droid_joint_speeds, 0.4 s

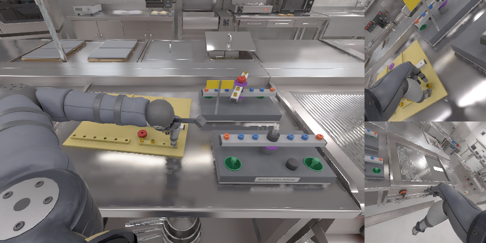R joints 126 69 -81 108 -88 98 -140, 458 -329 350, 0 0 -100, 100 0 0, 96, tips 15 -12 123, 21 106 124, 4 106 125, -13 107 122, -28 104 102. L joints 86 84 -96 133 46 -80 88, 435 374 40, 0 0 -100, -84 -54 0, 9, tips 15 -29 124, 15 -63 125, 6 -43 74, -10 -40 66, -22 -39 60. Torso joints 678. Base. Head 41 39. Camera 114 57 500, 58 51 -64, 66 -75 0

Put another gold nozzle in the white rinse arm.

[0.00, 0.00, 0.00, 0.00, 0.00, 0.00, 0.00, 0.00, 0.000, 0.000, 0.000, 0.000, 0.000, 0.000, 0.000, 0.000, 0.000, 0.000, 0.000, 0.000, 0.000, 0.000, 0.000, -0.02, 0.00, -0.01, -0.01, -0.02, 0.01, 0.01, 0.98, -0.001, -0.011, 0.000, 0.002, 0.015, 0.000, 0.000, 0.000, 0.000, 0.000, 0.000, 0.000, 0.000, 0.000, 0.000, 0.000, 0.000, 0.000, 0.000, 0.00, 0.00]
